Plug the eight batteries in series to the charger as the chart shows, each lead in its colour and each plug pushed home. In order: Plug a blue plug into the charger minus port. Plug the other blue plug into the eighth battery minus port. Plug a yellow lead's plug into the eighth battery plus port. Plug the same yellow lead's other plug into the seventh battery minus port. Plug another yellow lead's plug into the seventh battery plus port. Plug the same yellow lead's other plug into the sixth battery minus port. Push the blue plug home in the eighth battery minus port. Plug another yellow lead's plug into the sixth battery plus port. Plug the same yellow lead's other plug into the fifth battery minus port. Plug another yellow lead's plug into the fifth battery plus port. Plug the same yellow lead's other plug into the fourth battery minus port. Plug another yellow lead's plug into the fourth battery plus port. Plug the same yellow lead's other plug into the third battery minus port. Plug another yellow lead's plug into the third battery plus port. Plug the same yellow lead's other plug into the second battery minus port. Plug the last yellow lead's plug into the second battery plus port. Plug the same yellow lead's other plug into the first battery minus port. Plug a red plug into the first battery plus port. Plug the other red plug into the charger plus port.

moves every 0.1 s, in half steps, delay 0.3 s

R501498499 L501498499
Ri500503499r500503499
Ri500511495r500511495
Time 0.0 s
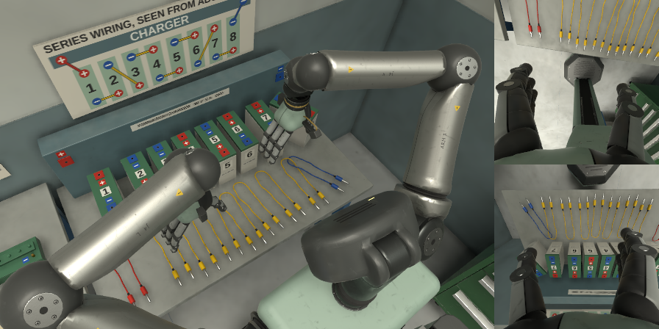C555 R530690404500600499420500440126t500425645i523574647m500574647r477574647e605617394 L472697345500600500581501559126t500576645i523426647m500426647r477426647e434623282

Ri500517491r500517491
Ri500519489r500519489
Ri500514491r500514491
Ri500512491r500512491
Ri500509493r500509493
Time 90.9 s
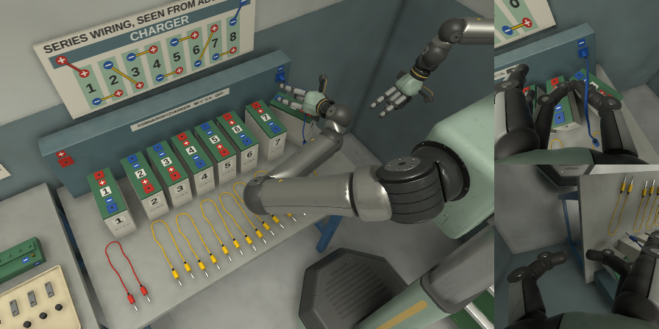C555 R633733476472594483419467451026t500477629i523603629m500521631r477603629e725651476 L550718478466545582593528524000t500506645i523422645m500495648r477423645e513697364

hold
hold
hold
hold
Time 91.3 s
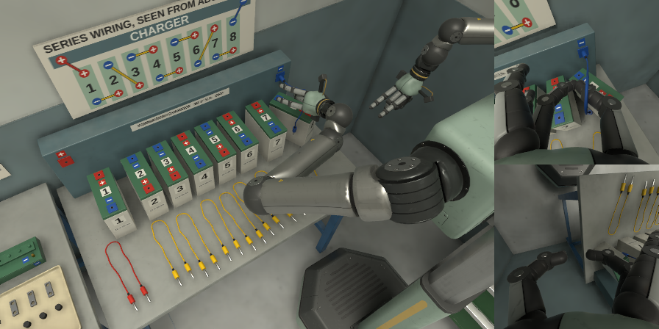C555 R633733476472594483419467451026t500477629i523603629m500521631r477603629e725651476 L550719478466545582593528524000t500506645i523423645m500495648r477423645e513697364

hold
hold
hold
hold
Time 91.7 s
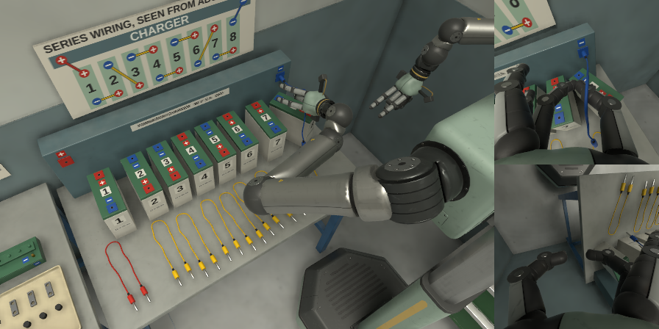C555 R633733476472594483419467451026t500477629i523603629m500521631r477603629e725651476 L550719478466545582593528524000t500506645i523423645m500495648r477423645e513697364

hold
hold
hold
hold
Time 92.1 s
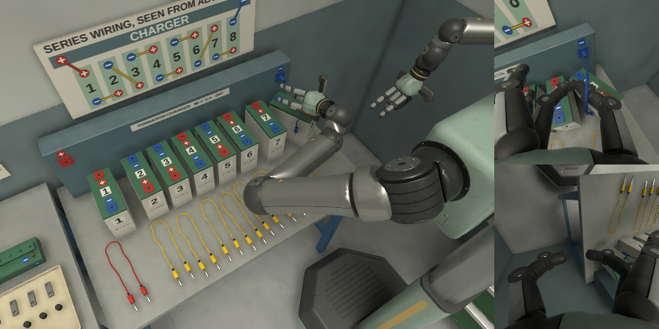C555 R633733476472594483419467451026t500477629i523603629m500521631r477603629e725651476 L550719478466545582593528524000t500506645i523423645m500495648r477423645e513697364

hold
hold
hold
hold
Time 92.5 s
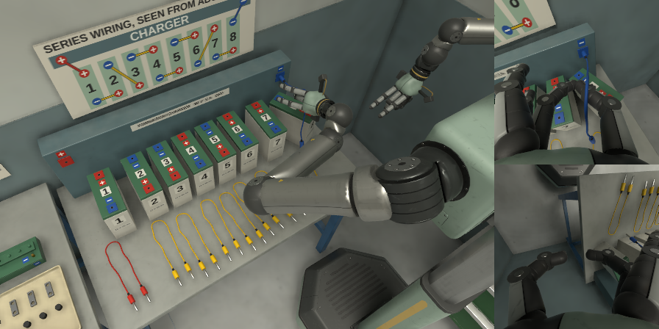C555 R633733476472594483419467451026t500477629i523603629m500521631r477603629e725651476 L550719478466545582593528524000t500506645i523423645m500495648r477423645e513697364

hold
hold
hold
hold
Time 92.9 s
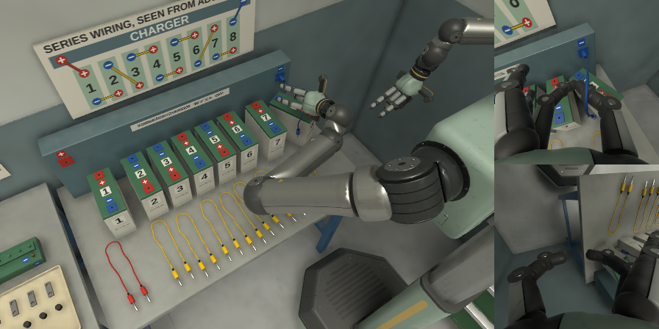C555 R633733476472594483419467451026t500477629i523603629m500521631r477603629e725651476 L550719478466545582593528524000t500506645i523423645m500495648r477423645e513697364

hold
hold
hold
hold
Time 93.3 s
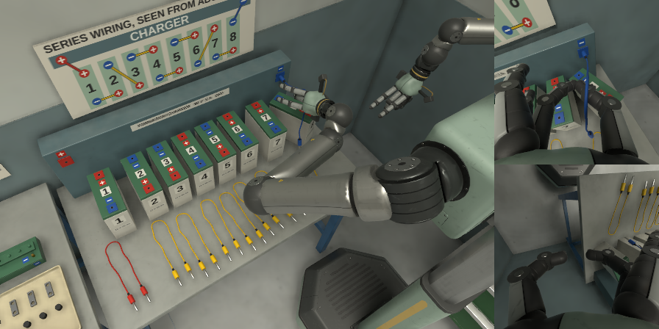C555 R633733476472594483419467451026t500477629i523603629m500521631r477603629e725651476 L550719478466545582593528524000t500506645i523423645m500495648r477423645e513697364

hold
hold
hold
hold
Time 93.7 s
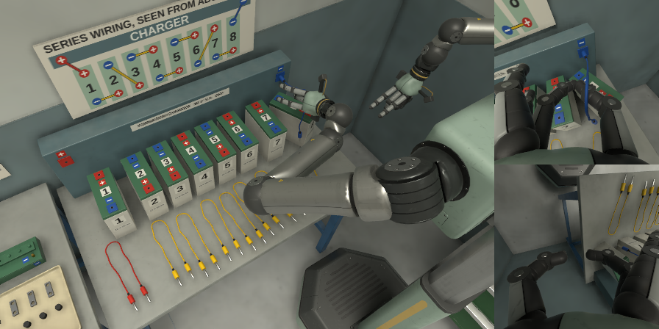C555 R633733476472594483419467451026t500477629i523603629m500521631r477603629e725651476 L550719478466545582593528524000t500506645i523423645m500495648r477423645e513697364

hold
hold
hold
hold
